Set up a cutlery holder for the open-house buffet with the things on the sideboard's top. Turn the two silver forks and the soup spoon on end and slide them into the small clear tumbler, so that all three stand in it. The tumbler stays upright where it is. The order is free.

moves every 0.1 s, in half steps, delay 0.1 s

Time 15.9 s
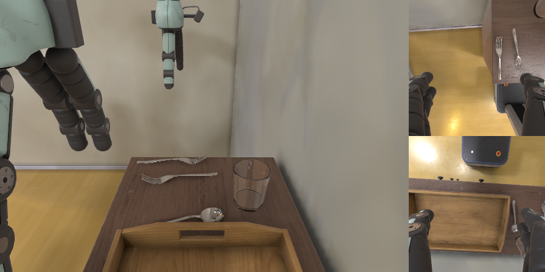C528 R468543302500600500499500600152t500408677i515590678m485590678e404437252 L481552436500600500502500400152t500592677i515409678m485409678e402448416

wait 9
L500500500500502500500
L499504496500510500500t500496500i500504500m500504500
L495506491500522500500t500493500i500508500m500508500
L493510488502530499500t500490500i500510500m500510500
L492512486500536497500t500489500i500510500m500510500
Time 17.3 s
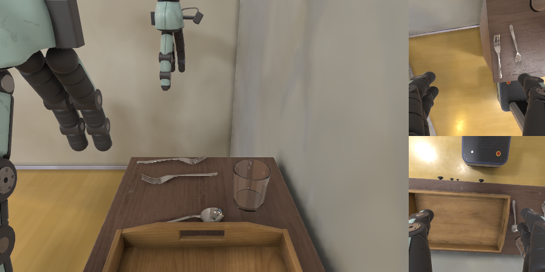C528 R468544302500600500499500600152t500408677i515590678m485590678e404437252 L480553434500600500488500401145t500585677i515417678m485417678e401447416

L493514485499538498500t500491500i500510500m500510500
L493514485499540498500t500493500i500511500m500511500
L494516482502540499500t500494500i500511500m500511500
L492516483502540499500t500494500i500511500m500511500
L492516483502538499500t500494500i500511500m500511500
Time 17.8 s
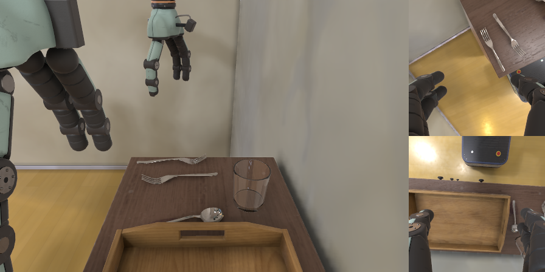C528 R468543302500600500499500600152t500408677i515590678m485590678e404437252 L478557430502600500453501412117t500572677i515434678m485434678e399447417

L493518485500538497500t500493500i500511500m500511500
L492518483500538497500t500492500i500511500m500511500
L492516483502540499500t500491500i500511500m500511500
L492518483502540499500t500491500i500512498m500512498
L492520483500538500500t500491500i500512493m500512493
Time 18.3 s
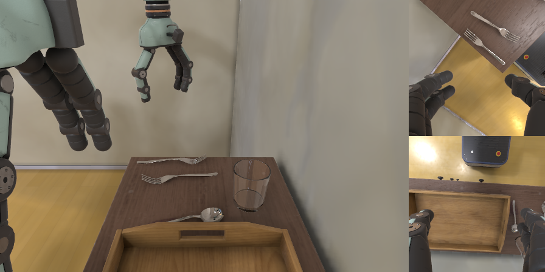C528 R468543302500600500499500600152t500408677i515590678m485590678e404437252 L477562426504600500424503435088t500561677i515450678m485450678e398447418

L492520483502538499500t500491500i500512488m500512488
L492520483502538499500t500491499i500510484m500510484
L494520482502540499500t500491497i500510488m500510488
L493520485502540499500t500490492i500509493m500509493
L493522485502538499500t500490488i500504498m500504498
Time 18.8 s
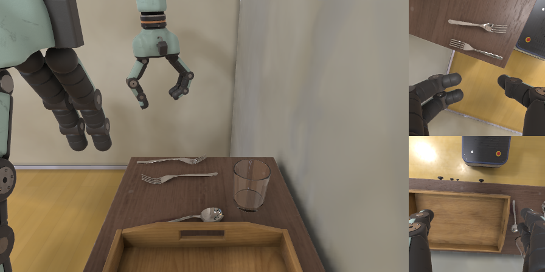C528 R468543302500600500499500600152t500408677i515590678m485590678e404437252 L475567422505600500406505466056t500546674i515468660m485468660e398447419

L492522483502538499500t500490485i500504500m500504500
L492522483502540499500t500490489i500504500m500504500
L493520485502540499500t500491494
L493522485502538499500t500492498i500502500m500502500
L494522487503538498500t500501503i500503499m500503499
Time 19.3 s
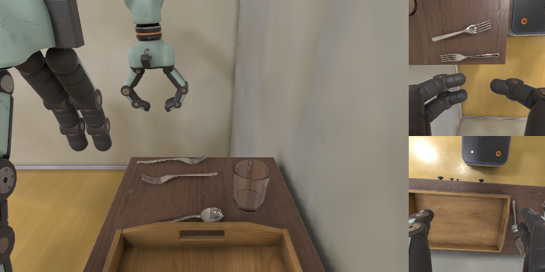C528 R468543302500600500499500600152t500408677i515590678m485590678e404437252 L473573417506600500400506501035t500531659i515473660m485473660e399449420

L492524486503538498500t500506501i500501500m500501500
L493522485502540499500t500503499i500499500m500499500
L494522487502540499500t500496498i500499500m500499500e503510513
L496522488503538498500t500497499e504510512
L494522489503538498500e505510509
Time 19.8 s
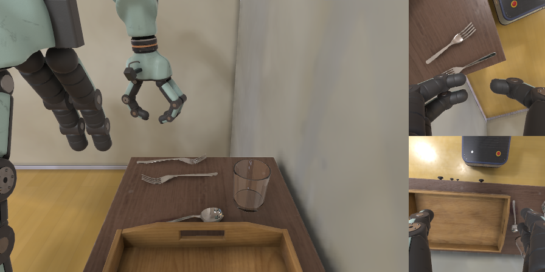C528 R468543302500600500499500600152t500408677i515590678m485590678e404437252 L471579414508600500407507537035t500531659i515474660m485474660e400451422

L493522488504540499500t500497500
L494522489504540499500t500493498i500504499m500504499
L494522489504538499500t500488495i500508497m500508497
L495522491502538499500t500499500i500501500m500501500
L497522490503538498500i500497501m500497501
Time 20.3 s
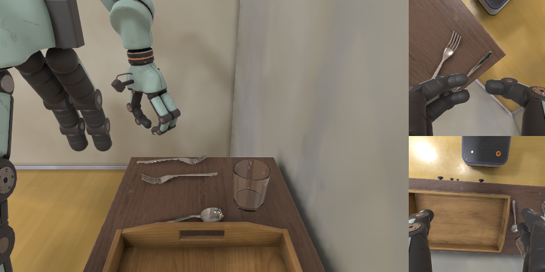C528 R468543302500600500499500600152t500408677i515590678m485590678e404437252 L470585411509600500427506568022t500523656i515479658m485479658e402453424

L495522491504538499500i500495502m500495502
L495520491504540499500
L498520494504540499500
L498520494503538498500
L498522494503538498500
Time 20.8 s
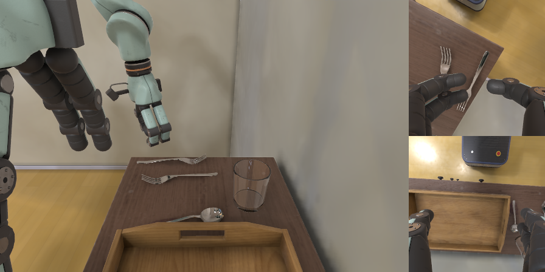C528 R468543302500600500499500600152t500408677i515590678m485590678e404437252 L469591409511599501456504590031t500528658i515474660m485474660e404456425

L496520495504538499500
L498520497504538499500
L499518498504538499500
L499516498504534499500
L499512498503526498500
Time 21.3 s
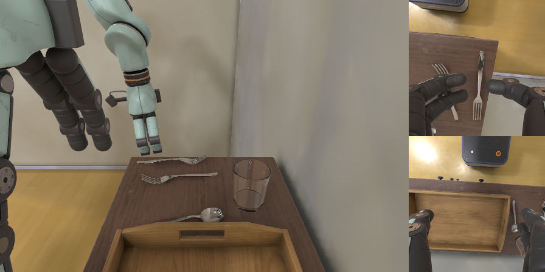C528 R468543302500600500499500600152t500408677i515590678m485590678e404437252 L469596408512599501489501599031t500528658i515474660m485474660e407459426

L500508500502514499500
hold
hold
L500498500500500500500
hold
hold
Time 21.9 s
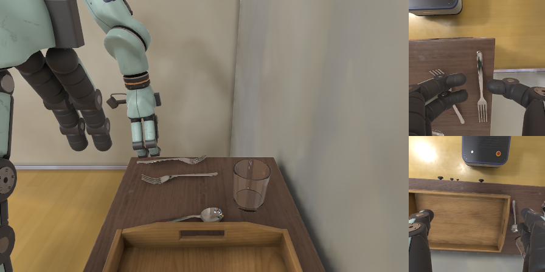C528 R468543302500600500499500600152t500408677i515590678m485590678e404437252 L469597408512599500496500600031t500528658i515474660m485474660e407460427

L504512505t500497500i500502500m500502500
L509526508t500494500i500505500m500505500
L509536508t500495500
L507540505t500499500i500501500m500501500
L505532503t500496497i500504498m500504498
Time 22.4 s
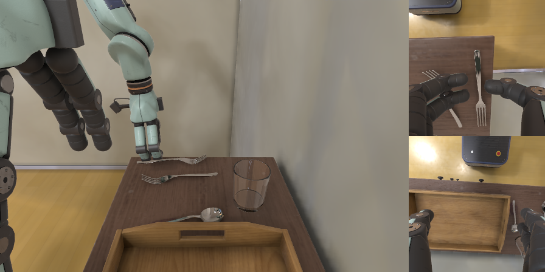C528 R468544302500600500499500600152t500408677i515590678m485590678e404437252 L470603410512599500495500600022t500523658i515478660m485478660e411464428

L501522502t500499500i500501500m500501500
L500510500t500499499i500503499m500503499e504508505
Lt500496499i500505499m500505499
L500500500t500501501i500500501m500500501
hold
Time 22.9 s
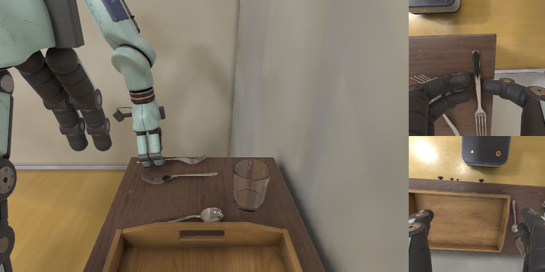C528 R468543302500600500499500600152t500408677i515590678m485590678e404437252 L471607410512599500495500600015t500520657i515482659m485482659e413467428

hold
L500504500
L500508500
L500510500
L500508500
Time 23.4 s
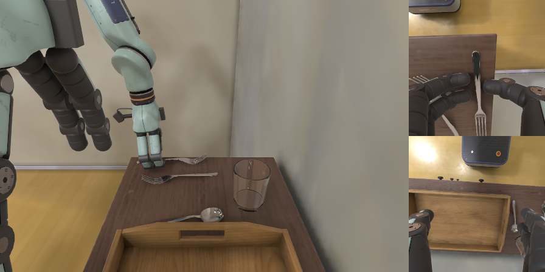C528 R468543302500600500499500600152t500408677i515590678m485590678e404437252 L471608410512599500495500600020t500522658i515480660m485480660e413468428

L500508500
L500510500
L500498500i500499501
hold
hold
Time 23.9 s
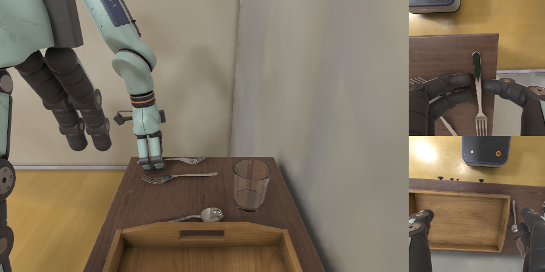C528 R468544302500600500499500600152t500408677i515590678m485590678e404437252 L471609410512599500495500600020t500522658i515480660m485480660e414468428

hold
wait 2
Lt500498500i500502500m500502500
Lt500495500i500505500m500505500
hold
Lt500496500i500505500m500505500
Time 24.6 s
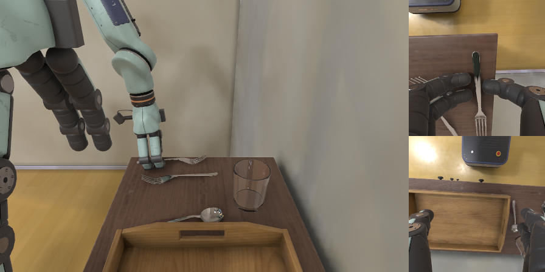C528 R468543302500600500499500600152t500408677i515590678m485590678e404437252 L471609410512599500495500600012t500518658i515483660m485483660e414468428

Lt500497500i500505500m500505500
Lt500497500i500505500m500505500
Lt500497500i500505500m500505500
Lt500496500i500505500m500505500
Lt500501500i500501500m500500499
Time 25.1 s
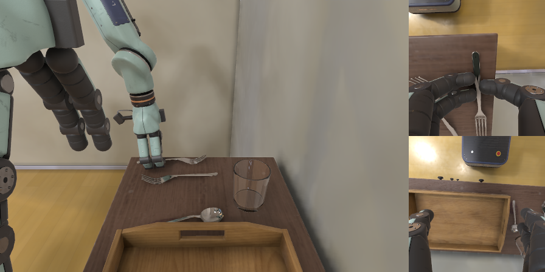C528 R468543302500600500499500600152t500408677i515590678m485590678e404437252 L471609410512599500495500600003t500515659i515489661m485490660e414468428

L500502500t500499499i500502499m500500499
Lt500498498i500502498m500500499
Lt500497498i500503498m500502499
Lt500497499
hold
hold
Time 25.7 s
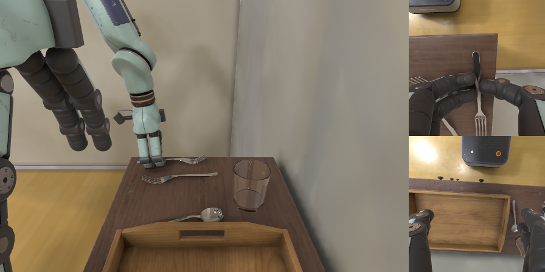C528 R468543302500600500499500600152t500408677i515590678m485590678e404437252 L471609410512599500495500600002t500514658i515490659m485490659e414468428

L500490500
L502476499499498498500
L506452495495490497500
L511436491489480496500
L517434489483472495500
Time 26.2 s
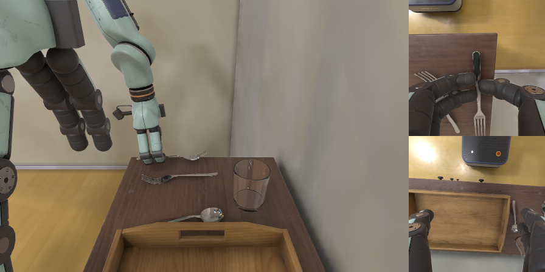C528 R468543302500600500499500600152t500408677i515590678m485590678e404437252 L472602409513599499490503599002t500514658i515490659m485490660e408463429

L521444488481470495500
L524450486478468495500
L526452482476468496500
L530452479478468497500
L531452478478468497500
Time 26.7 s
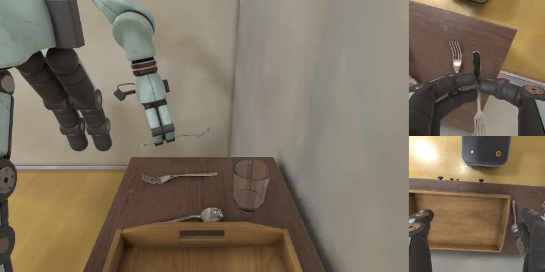C528 R468543302500600500499500600152t500408677i515590678m485590678e404437252 L478587405520597485463521591002t500514658i515490659m485490660e401459432

L534454476476468499500
L537454476476468499500
L540456473474470500500i500502500m500503499
L542458472476470501500
L542460469474470503500
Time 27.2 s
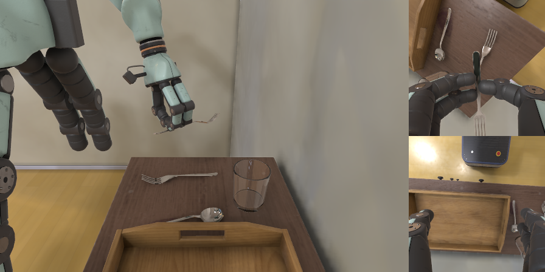C528 R468543302500600500499500600152t500408677i515590678m485590678e404437252 L488575398526592471439539569002t500514658i515490660m485490660e399460434

L544460468474470503500
L545462467472470504500
L547464466474472505500
L547466466474472505500
L547466466474472505500
